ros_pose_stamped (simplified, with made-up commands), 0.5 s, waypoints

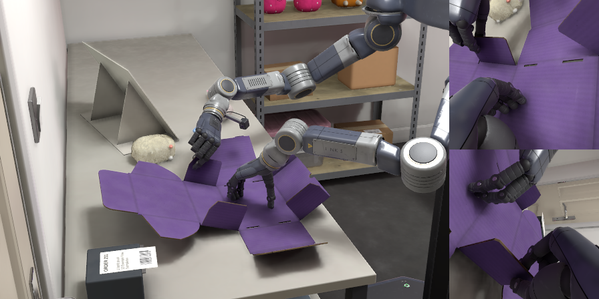R 691 -115 80, 67 12 -73, 2 98 17, 0, tips 19 39 124, 21 51 125, 7 45 63, -10 43 56, -22 42 51. L 569 17 18, 1 -1 -100, -59 81 -1, 81, tips 15 1 125, 21 -94 125, 4 -95 125, -13 -95 122, -28 -95 107. Base. Camera 1058 1324 792, -27 -87 -41, -95 31 -3
right_pose: {position: {x: 0.6913, y: -0.1154, z: 0.0801}, orientation: {x: 0.038, y: 0.930, z: 0.078, w: 0.357}}
right_gripper: {position: 0.0000}
right_thumb: {thumb_x: 0.0189, thumb_y: 0.0385, thumb_z: 0.1240}
right_index: {index_x: 0.0214, index_y: 0.0510, index_z: 0.1245}
right_middle: {middle_x: 0.0066, middle_y: 0.0448, middle_z: 0.0627}
right_ring: {ring_x: -0.0099, ring_y: 0.0433, ring_z: 0.0558}
right_little: {little_x: -0.0217, little_y: 0.0418, little_z: 0.0506}
left_pose: {position: {x: 0.5693, y: 0.0167, z: 0.0179}, orientation: {x: -0.310, y: 0.951, z: -0.005, w: 0.003}}
left_gripper: {position: 0.0809}
left_thumb: {thumb_x: 0.0146, thumb_y: 0.0012, thumb_z: 0.1246}
left_index: {index_x: 0.0210, index_y: -0.0941, index_z: 0.1254}
left_middle: {middle_x: 0.0042, middle_y: -0.0954, middle_z: 0.1247}
left_ring: {ring_x: -0.0127, ring_y: -0.0951, ring_z: 0.1216}
left_little: {little_x: -0.0280, little_y: -0.0954, little_z: 0.1069}
base: {forward: 0.0000, left: 0.0000, turn_left: 0.000}

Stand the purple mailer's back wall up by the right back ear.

right_pose: {position: {x: 0.6976, y: -0.1157, z: 0.0821}, orientation: {x: 0.038, y: 0.930, z: 0.078, w: 0.357}}
right_thumb: {thumb_x: 0.0178, thumb_y: 0.0555, thumb_z: 0.1170}
right_index: {index_x: 0.0200, index_y: 0.0366, index_z: 0.1175}
right_middle: {middle_x: 0.0066, middle_y: 0.0448, middle_z: 0.0626}
right_ring: {ring_x: -0.0100, ring_y: 0.0435, ring_z: 0.0557}
right_little: {little_x: -0.0214, little_y: 0.0418, little_z: 0.0506}
left_pose: {position: {x: 0.5693, y: 0.0144, z: 0.0079}, orientation: {x: -0.320, y: 0.947, z: 0.004, w: 0.000}}
left_gripper: {position: 0.0783}
left_thumb: {thumb_x: 0.0154, thumb_y: 0.0002, thumb_z: 0.1247}
left_index: {index_x: 0.0210, index_y: -0.0942, index_z: 0.1254}
left_middle: {middle_x: 0.0052, middle_y: -0.0904, middle_z: 0.1267}
left_ring: {ring_x: -0.0131, ring_y: -0.0946, ring_z: 0.1220}
left_little: {little_x: -0.0280, little_y: -0.0954, little_z: 0.1070}
base: {forward: 0.0001, left: -0.0002, turn_left: 0.000}
